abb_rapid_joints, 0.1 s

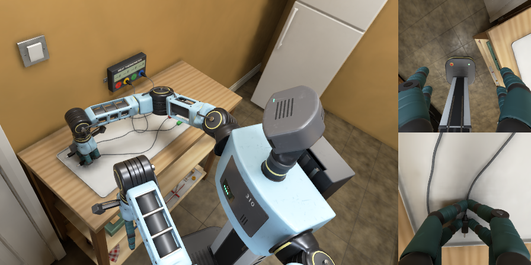R joints 44 64 -42 85 -110 96 77, 475 -441 19, -5 -3 -100, -43 90 0, 0, tips 18 0 130, 19 9 131, -19 12 130, -19 -10 130. L joints 101 5 -79 85 -80 103 -7, 407 -59 231, 0 0 -100, 0 -100 0, 112, tips 19 66 131, 19 -66 131, -19 -66 131, -19 66 131. Torso joints 695. Base. Camera 496 238 948, -40 -55 -74, -90 40 19
T_ROB_R: MoveAbsJ [43.8,63.6,-42.4,84.9,-110.2,95.8,76.9], vmax, fine, tool0;
T_ROB_R: g_MoveTo 0.0;
T_ROB_R: Set_thumb [18.1,-0.2,130.0];
T_ROB_R: Set_index [18.6,8.7,131.2];
T_ROB_R: Set_middle [-18.6,11.7,129.9];
T_ROB_R: Set_ring [-18.6,-10.2,129.9];
T_ROB_L: MoveAbsJ [100.7,4.8,-78.5,85.4,-80.1,103.0,-7.2], vmax, fine, tool0;
T_ROB_L: g_MoveTo 111.7;
T_ROB_L: Set_thumb [18.6,66.1,131.0];
T_ROB_L: Set_index [18.6,-66.1,131.0];
T_ROB_L: Set_middle [-18.6,-66.1,131.0];
T_ROB_L: Set_ring [-18.6,66.2,131.0];
Set_torso [694.5];
Set_base [0.0,0.0,0.0];

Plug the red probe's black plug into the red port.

T_ROB_R: MoveAbsJ [44.5,65.0,-41.6,86.5,-109.1,97.6,77.2], vmax, fine, tool0;
T_ROB_R: g_MoveTo 0.4;
T_ROB_R: Set_thumb [18.2,31.6,103.9];
T_ROB_R: Set_index [18.6,-37.5,86.7];
T_ROB_R: Set_middle [-18.6,-32.5,91.3];
T_ROB_R: Set_ring [-18.6,33.8,90.5];
T_ROB_L: MoveAbsJ [100.7,4.9,-78.5,85.5,-80.1,103.0,-7.2], vmax, fine, tool0;
Set_base [0.1,-0.1,0.0];
